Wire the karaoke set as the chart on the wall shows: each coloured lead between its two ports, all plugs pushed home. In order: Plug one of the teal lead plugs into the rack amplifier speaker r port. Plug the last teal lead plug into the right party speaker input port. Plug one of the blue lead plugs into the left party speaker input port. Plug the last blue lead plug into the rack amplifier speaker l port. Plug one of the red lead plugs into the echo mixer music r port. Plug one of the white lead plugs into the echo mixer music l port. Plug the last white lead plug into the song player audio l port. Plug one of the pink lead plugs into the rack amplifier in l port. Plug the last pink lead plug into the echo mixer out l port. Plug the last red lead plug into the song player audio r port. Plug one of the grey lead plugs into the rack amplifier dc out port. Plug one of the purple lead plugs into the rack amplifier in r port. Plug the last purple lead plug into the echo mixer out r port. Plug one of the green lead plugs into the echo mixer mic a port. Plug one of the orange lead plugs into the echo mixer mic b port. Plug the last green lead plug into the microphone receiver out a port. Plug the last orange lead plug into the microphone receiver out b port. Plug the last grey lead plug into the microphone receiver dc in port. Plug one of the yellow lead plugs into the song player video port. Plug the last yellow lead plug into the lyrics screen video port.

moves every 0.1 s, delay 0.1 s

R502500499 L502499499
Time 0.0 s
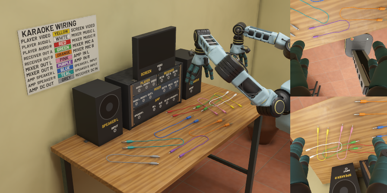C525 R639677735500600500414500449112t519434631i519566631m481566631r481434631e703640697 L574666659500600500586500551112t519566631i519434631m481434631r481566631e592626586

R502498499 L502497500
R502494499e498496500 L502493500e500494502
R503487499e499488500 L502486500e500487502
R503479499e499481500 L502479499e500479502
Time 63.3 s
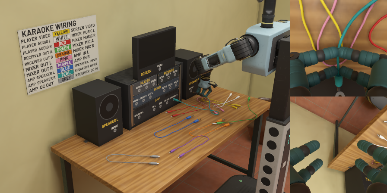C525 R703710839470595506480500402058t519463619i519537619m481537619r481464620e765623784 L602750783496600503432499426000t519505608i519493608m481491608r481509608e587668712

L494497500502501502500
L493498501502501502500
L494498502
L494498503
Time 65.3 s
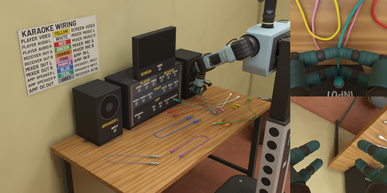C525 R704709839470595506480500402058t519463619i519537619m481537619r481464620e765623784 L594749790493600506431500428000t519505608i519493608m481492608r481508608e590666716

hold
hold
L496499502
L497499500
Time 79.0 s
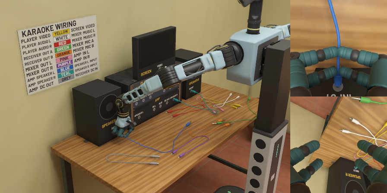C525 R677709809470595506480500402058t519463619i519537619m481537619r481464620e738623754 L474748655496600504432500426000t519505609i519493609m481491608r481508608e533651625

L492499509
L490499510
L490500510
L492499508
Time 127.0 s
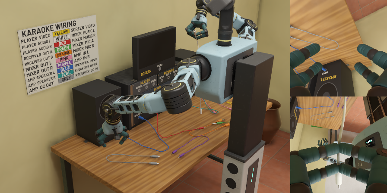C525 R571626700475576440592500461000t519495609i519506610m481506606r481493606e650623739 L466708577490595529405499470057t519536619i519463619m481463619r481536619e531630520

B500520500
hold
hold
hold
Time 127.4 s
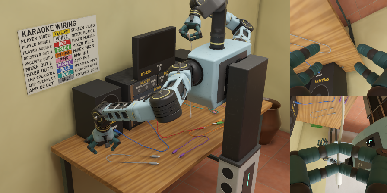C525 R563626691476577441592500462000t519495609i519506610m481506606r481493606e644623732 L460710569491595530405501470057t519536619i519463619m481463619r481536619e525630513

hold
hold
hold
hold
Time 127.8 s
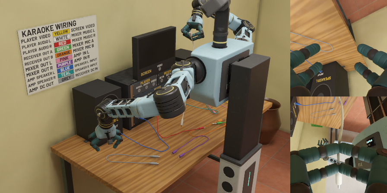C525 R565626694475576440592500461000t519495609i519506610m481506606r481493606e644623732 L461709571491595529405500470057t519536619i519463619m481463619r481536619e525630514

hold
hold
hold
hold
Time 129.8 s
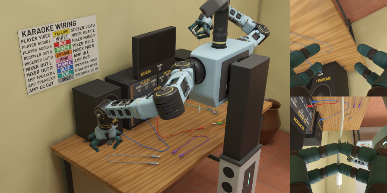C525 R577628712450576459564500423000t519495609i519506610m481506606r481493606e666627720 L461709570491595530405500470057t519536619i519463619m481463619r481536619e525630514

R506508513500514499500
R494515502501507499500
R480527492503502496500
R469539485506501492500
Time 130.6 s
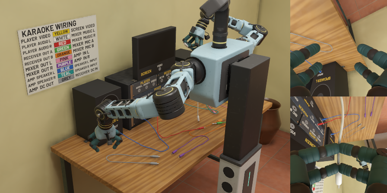C525 R564647709458586472554499416000t519495609i519506610m481506606r481493606e661628725 L461709570491595529405500470057t519536619i519463619m481463619r481536619e525630514

R453557475511511483500
R455557473510522483500
R455556471509532482500
R454556469508538482500
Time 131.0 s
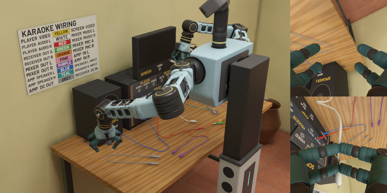C525 R547669701476596489537498407000t519495609i519506610m481506606r481493606e630628736 L461709571491595529405500470057t519536619i519463619m481463619r481536619e525630514

R453556468506541482500e403506492
R452557468504542484500
R452558469502543489500
R452560470501543495500
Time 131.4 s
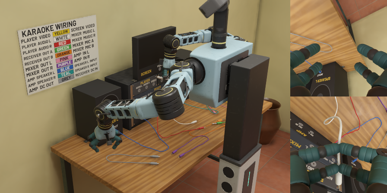C525 R533685693493600499496499400000t519495609i519506610m481506606r481493606e606630734 L461709570491595529405500469057t519536619i519463619m481463619r481536619e525630514

R452562473501543499500
R452564477501542501500
R455564486501537502500
R461561494501530502500
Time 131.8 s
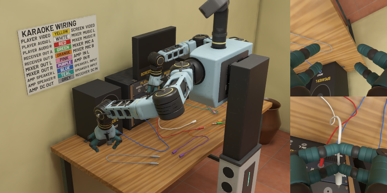C525 R517706684498600503450501413000t519495609i519506610m481506606r481493606e585639724 L461709570491595529405500469057t519536619i519463619m481463619r481536619e525631514

R472550501500519502500e479523475
R482536505500510502500
R491520505
R497509504
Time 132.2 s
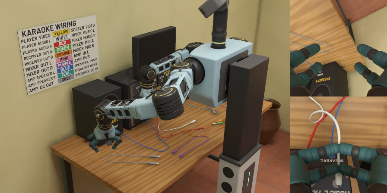C525 R507722684498600503433501426000t519495609i519506610m481506606r481493606e576648715 L460709570491595529405500469057t519536619i519463619m481463619r481536619e525630514

hold
hold
R501500500
R501500500500500501500
hold
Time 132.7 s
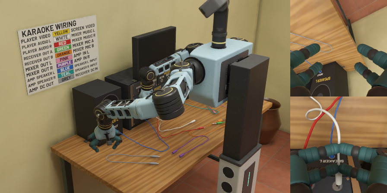C525 R506723685497600504433500426000t519495609i519506610m481507606r481493606e576649714 L461709570491595530405500470057t519536619i519463619m481463619r481536619e525630514

hold
R502500500
R501502502
R500504503
R499505504
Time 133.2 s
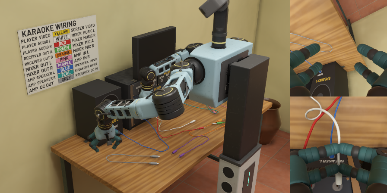C525 R506724685496600503433500426000t519495609i519506610m481507606r481493606e576649714 L461709570491595530405500470057t519536619i519463619m481463619r481536619e525630514

R499505504500501501500
R500505504
R499504504
R498502505
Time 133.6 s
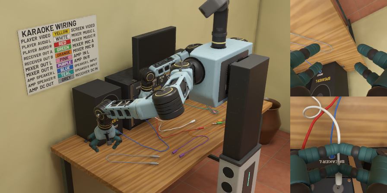C525 R506725686496600503432500426000t519495609i519506610m481507606r481493606e576650714 L461709570491595530405500470057t519536619i519463619m481463619r481536619e525630514

R497498504
R498495503
R499493502
R500492501
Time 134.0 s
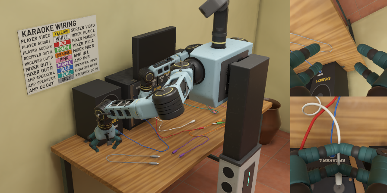C525 R504726688496600503432500427000t519495609i519506610m481507606r481493606e576650714 L461709570491595529405500470057t519536619i519463619m481463619r481536619e525630514

R500491502
R499491502
R498493504r500514487
R496496505
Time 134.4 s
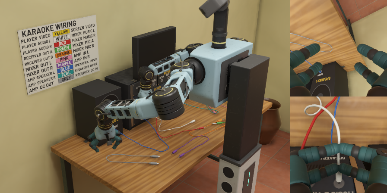C525 R504723688496600503432500427000t519495609i519506610m481507607r481493607e576649714 L461709570491595530405500470057t519536619i519463619m481463619r481536619e525630514

R495498506
R495499506m500486486
R494498507
R493498508
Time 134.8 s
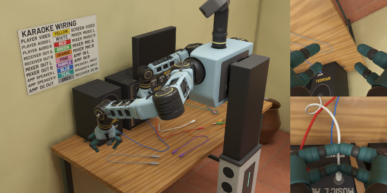C525 R503723689496600503432500427000t519495609i519506610m481507607r481493607e575649713 L461709570491595530405500470057t519536619i519463619m481463619r481536619e525630514

R492499509
R493500508
R494499507
R496499506
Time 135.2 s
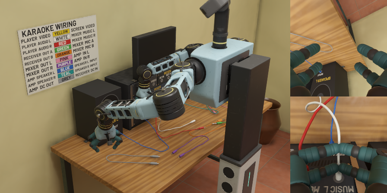C525 R502723690496600503432500426000t519495609i519506610m481507607r481493607e574649713 L461709570491595530405500470057t519536619i519463619m481463619r481536619e525630514

R497499504
R499499503
R501499501
R502499501
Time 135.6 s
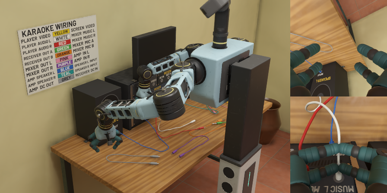C525 R502723690495600503432499427000t519495609i519506610m481507607r481493607e575649713 L461709570491595530405500470057t519536619i519463619m481463619r481536619e525630514

R502499500
hold
hold
hold
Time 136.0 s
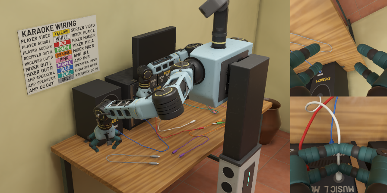C525 R502723690496600503432500427000t519495609i519506610m481507607r481493607e575649713 L461709570491595529405500470057t519536619i519463619m481463619r481536619e525630514

Rt500512490i500482483m500487488r500513488
R501499501t500502495i500493491m500496494r500504494
Rt500488500i500509498m500510500r500490500
R501498500t500483501i500518500m500517502r500483502
R505492497t500484502i500519501m500518503r500482503
R512486493500501500500t500489501i500513501m500511502r500489502
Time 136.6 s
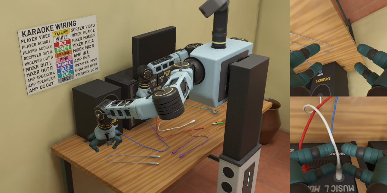C525 R502722690495600504432500427022t519481609i519519609m481520609r481480608e575649714 L461709570491595530405500470057t519536619i519463619m481463619r481536619e525630514

R529480490500508500500e515489518
R547481490500518499500i500502500e526489526
R562494498499532499500e538497531
R571512508498544498500e546507530
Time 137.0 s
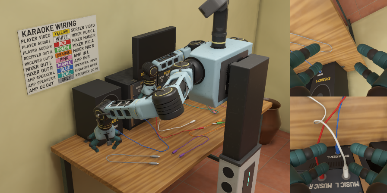C525 R514717687496600504421499439033t519475609i519525609m481524609r481476609e583646721 L461709570491595530405500470057t519536619i519463619m481463619r481536619e525630514

R573526516498551498500e553513528
R573533520498554498500
R572535522498555499500
R572535524498555499500
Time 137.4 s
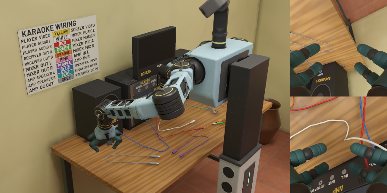C525 R535725692499600504401499486033t519475609i519525609m481524609r481476609e596649728 L461709570491595530405500470057t519536619i519463619m481463619r481536619e525630514

R572535525498555500500
R571537526498554500500
R563544524498551500500
R552549521499544500500e543509496
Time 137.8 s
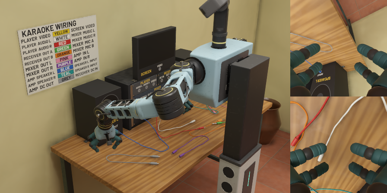C525 R558737700500600501412499547033t519475609i519525609m481524609r481476609e619654732 L461709570491595530405500470057t519536619i519463619m481463619r481536619e525630514

R534546514499531500500
R518536507
R507522502500507500500
hold
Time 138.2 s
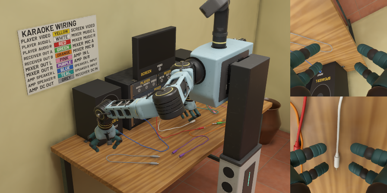C525 R569752704500600500433500574033t519475609i519525609m481524609r481476609e629658730 L461709570491595529405500470057t519536619i519463619m481463619r481536619e525630514

hold
hold
R501500500
hold
R501502500t500505500i500495500m500495500r500505500
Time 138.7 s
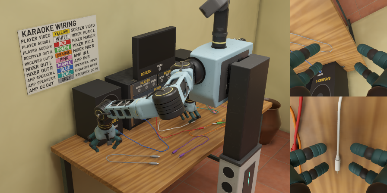C525 R569753704500600500433500574033t519475609i519525609m481524609r481476609e629659730 L461709570491595530405500470057t519536619i519463619m481463619r481536619e525630514

R501506500500501501500
R502511500499502501500t500505500i500495500m500495500r500505500
R502514500499503501500t500505500i500495500m500495500r500505500
R502515500499503501500t500505500i500495500m500495500r500505500
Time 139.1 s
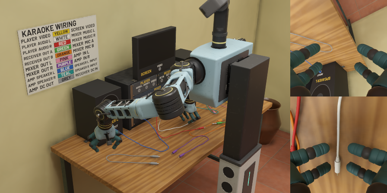C525 R569755704500600500434500575023t519481609i519520609m481519609r481480609e629660730 L461709570491595529405500470057t519536619i519463619m481463619r481536619e525630514

R501514500t500505500i500495500m500495500r500505500
R501511500t500505500i500495500m500495500r500505500
R500507500t500505500i500495500m500495500r500505500
R501505500t500505500i500495500m500496500r500504500
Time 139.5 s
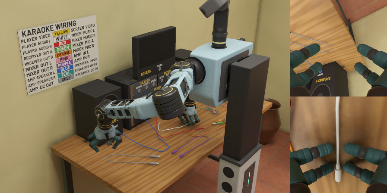C525 R569759704499600499436500577013t519486609i519515609m481514609r481485609e628662729 L461709570491595529405500470057t519536619i519463619m481463619r481536619e525630514

Rt500505501i500496501m500496501r500504501
Rt500504501i500496501m500496501r500504501
Rt500504501i500496501m500499501r500501501
Rt500504501i500496501m500502501r500498501
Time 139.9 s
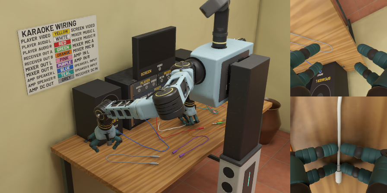C525 R569759704499600499436500577000t519493609i519509608m481509608r481490608e628662729 L461709570491595530405500470057t519536619i519463619m481463619r481536619e525630514

R502505501t500505501i500495501
Rt500500499i500499500m500500501r500500501
R502505501500500500500t500504496i500492494m500492495r500508495
Rt500509492i500486488m500485489r500515489
